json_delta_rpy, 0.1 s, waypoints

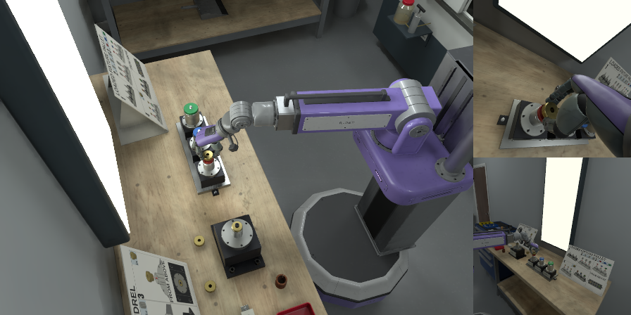R 662 -124 999, 1 0 -100, 94 -34 0, 27, tips 11 25 122, 24 65 123, 8 69 123, -8 29 64, -17 31 56. Base. Camera 767 657 2092, -15 -56 -82, -97 26 0

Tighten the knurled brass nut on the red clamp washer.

{"arm": {"position": {"x": -0.7, "y": -2.7, "z": 0.8}, "rotation": {"roll": -0.3, "pitch": 0.0, "yaw": -13.4}, "grip": 0.13, "thumb": {"thumb_x": 8.8, "thumb_y": 32.5, "thumb_z": -13.4}, "index": {"index_x": -3.1, "index_y": -15.5, "index_z": -4.7}, "middle": {"middle_x": -2.2, "middle_y": -18.0, "middle_z": -7.0}, "ring": {"ring_x": -0.1, "ring_y": 0.0, "ring_z": -1.2}, "little": {"little_x": 1.1, "little_y": -0.7, "little_z": 1.5}}, "base": {"forward": -0.2, "left": 0.5, "turn_left": 0.0}}
